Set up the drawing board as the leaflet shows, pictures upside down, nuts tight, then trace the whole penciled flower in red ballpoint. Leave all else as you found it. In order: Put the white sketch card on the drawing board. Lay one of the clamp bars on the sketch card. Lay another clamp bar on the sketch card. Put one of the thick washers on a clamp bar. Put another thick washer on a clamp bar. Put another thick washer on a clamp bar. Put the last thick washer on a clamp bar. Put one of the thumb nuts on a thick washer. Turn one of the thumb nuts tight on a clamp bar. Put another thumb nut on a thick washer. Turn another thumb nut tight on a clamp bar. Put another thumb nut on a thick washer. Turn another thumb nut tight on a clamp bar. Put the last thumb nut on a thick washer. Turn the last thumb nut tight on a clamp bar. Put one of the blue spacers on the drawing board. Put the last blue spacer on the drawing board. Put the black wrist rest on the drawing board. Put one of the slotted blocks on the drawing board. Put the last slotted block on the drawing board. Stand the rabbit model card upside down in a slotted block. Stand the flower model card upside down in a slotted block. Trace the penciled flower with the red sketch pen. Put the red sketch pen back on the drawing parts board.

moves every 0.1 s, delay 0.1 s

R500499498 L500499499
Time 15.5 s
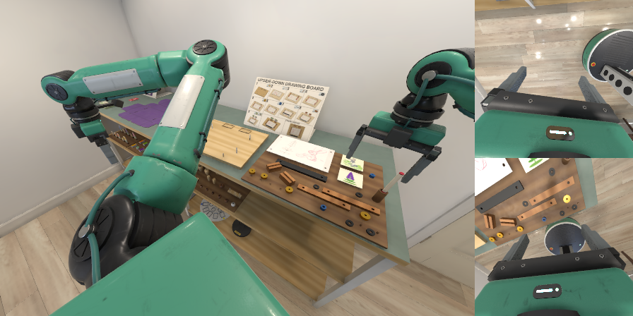C539 R588571327500600501567500426110e621528240 L389585359500600499567500426110e480520367 E548539

L501498498
L503495496498498500500
L508490492495496499500e509499497
L513483488492493499500e514495494
L518476484489490500500e519495492
L522469479486487501500e524496491
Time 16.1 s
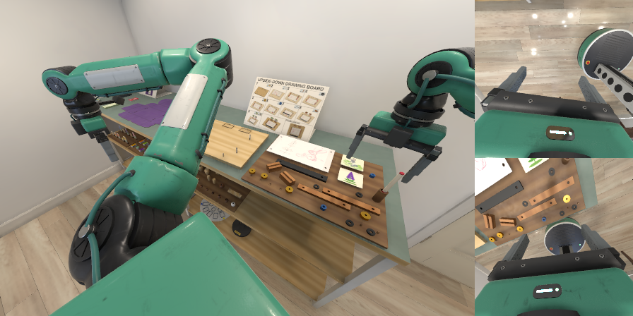C539 R588570326500600500567500426110e621528240 L393581357501600493571494430110e483519365 E548539

L525463474482484503500e527496489
L528456470480481505500e529494486
L531449466478477508500e532494483
L534442463477475512500e534495481
L536438461477473516500e534496479
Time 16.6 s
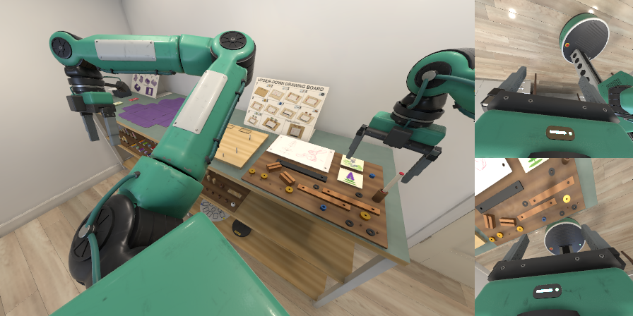C539 R588571326500600500567500426110e621528240 L406561343500592462590483460110e497516358 E548539

L537436461477472520500e534496477
L538436462477472523500e532497477
L539437463479473524500e530498477
L538441466481475525500e527500478
L537447469483477524500e524501479
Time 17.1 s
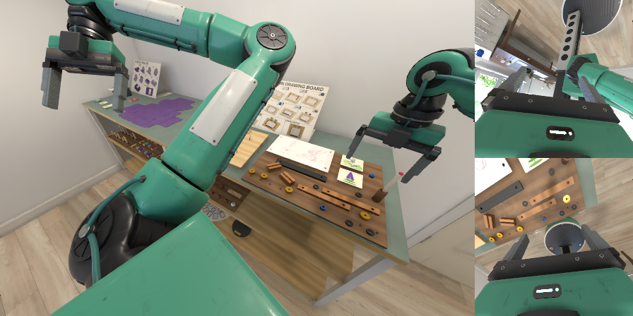C539 R587571326500600500567500426110e621528240 L426528324498570429598515511110e514513346 E548539

L534453473486480523500e521501480
L529461478488483520500e517500483
L524470482491486516500e514501487
L517480487494490511500e510502492
L509489492496495506500e506503496
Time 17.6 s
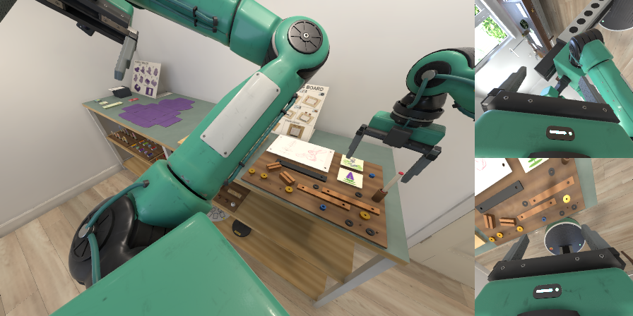C539 R587571327500600500567500426110e620528241 L443506311501551414576555534110e524512336 E548539

L503495496498498502500e504503498
hold
L500499499500500500500
hold
hold
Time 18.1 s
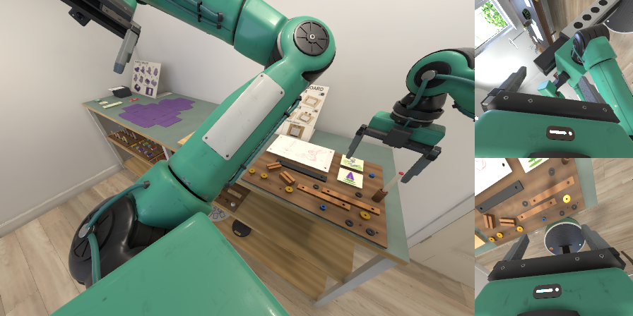C539 R587571327500600500567500426110e620528241 L445503310502548412571561535110e525512335 E548539

hold
L499499497
L499499496
hold
L500499498
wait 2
Le499511510
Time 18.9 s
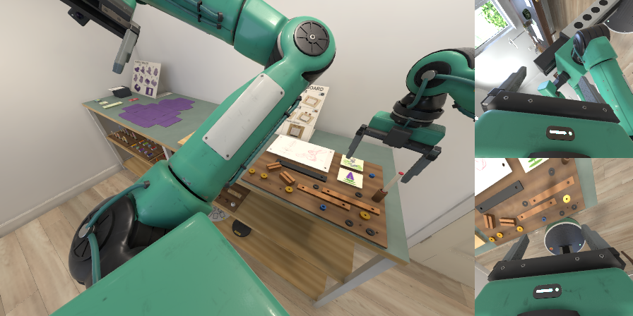C539 R587571327500600500567500426110e620528241 L445503309502548412571561535110e525512335 E548539

Le495527526
Le490538537
L499499499e485541539
Le480541538
Le476541536
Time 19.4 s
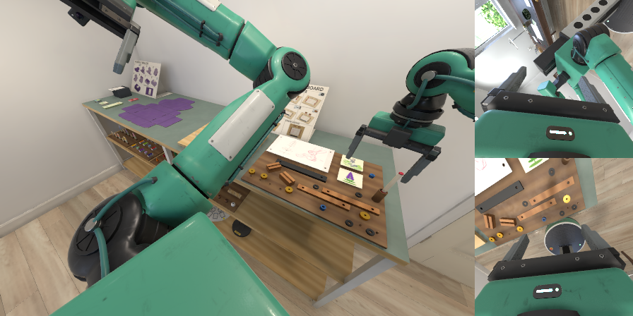C539 R587571327500600501567500426110e620528241 L446503309502549413571560535110e521525348 E548539

L499499498e472540534
Le468537531
R500499499 L499498498e464538530
Le460536527
L500499497e456534524
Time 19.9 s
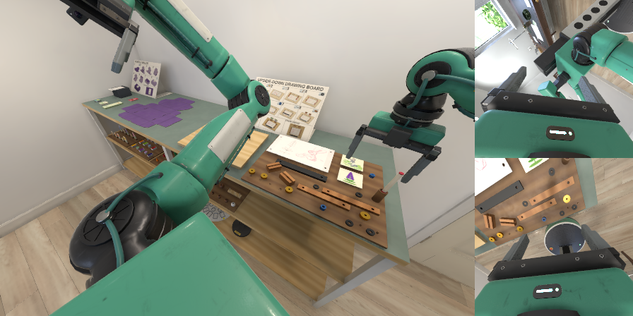C539 R587571327500600501567500426110e620528240 L445503309502549413572560535110e504544366 E548539

L500499497e453531521
Le452527517
Le449526514
L500498497e446523511
Le445518507
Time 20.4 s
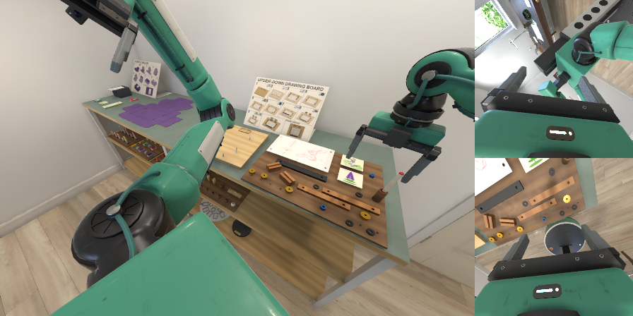C539 R587571327500600500567500426110e621528240 L445503309502549413572560535110e479559376 E548539

Le443516503
Le450513501
hold
hold
hold
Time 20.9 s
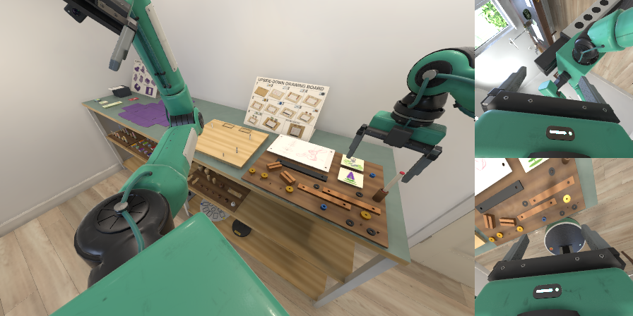C539 R588570326500600500567500426110e621527240 L446502309502549413572560535110e454564378 E548539

hold
hold
R502499497500500500470 L514506495502497502470
R505499495 L530513491504493505500
R511500493 L540517489505491506500
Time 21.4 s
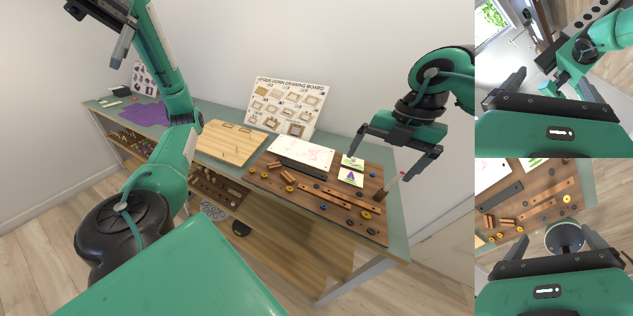C539 R588570326500600500567500426110e621527240 L446502309502549413571560536110e454564378 E548539

R516500491 L542519490506490506500
R520499488500501500500 L544522491507489506500
R522499486 L547524491507488507500
R526499485500501500500 L549526491508487507500
R529500484e512501482 L551527493509487507500
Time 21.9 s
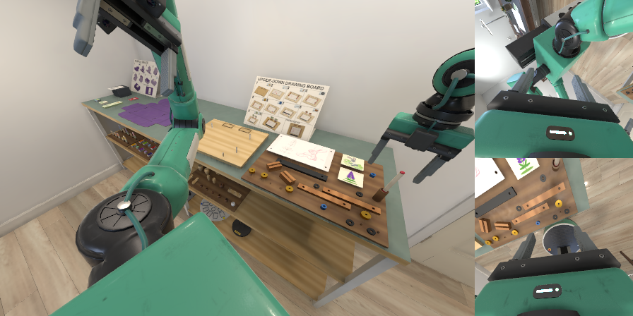C539 R595570322500600500567500425080e625528234 L467513305511558420557563553080e455568378 E548539

R531500482500501500500 L552528495509486508500
R531499482 L552530496509485508500
R532500482500501500500 L551532498509484508500
R532499482 L550532500510484509500
R531499482500501500500 L550532502510484509500e504494501
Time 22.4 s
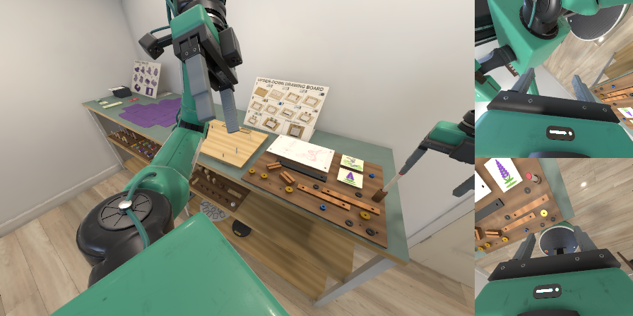C539 R613571313500600500566500424080e631531224 L497531302520574435529559575080e459569378 E548539

R529499483500501500500 L549533503510484509500e502491501
R527499484 L546533506510483509500e499486501
R525499486 L545533509510483509500e507487500
R521499488500501500500 L543532511511483508500e509488501
R517499490 L541533512511484508500e512486499
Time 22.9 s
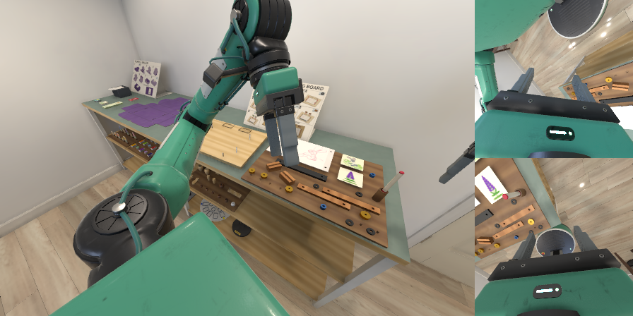C539 R628570305500600500565500424080e635532214 L522549305520587456496546589080e462563378 E548539

R511500492 L537532514510484509500e514489499
R507499495 L534532515510484509500e513487499
R503499498 L532531517510485508500e513489499
L529529517509485507500e514490498
R499499499 L527527518509486507500e513487498
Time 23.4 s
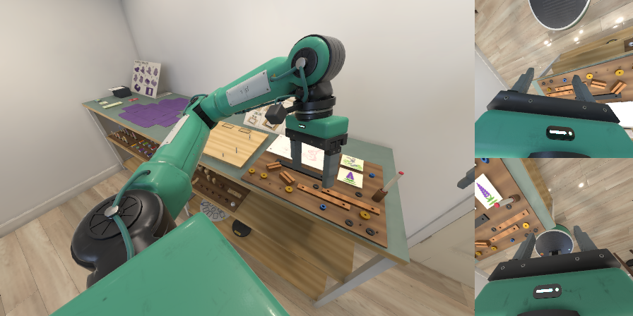C539 R634571302500600500564501423080e636533211 L541567313514596478465526590080e469557378 E548539

L524526518509487507500e514491498
L521524518508488507500e516494497
L519522517507488506500e512489497
L516520516507489505500e511489497
L512517514506491505500
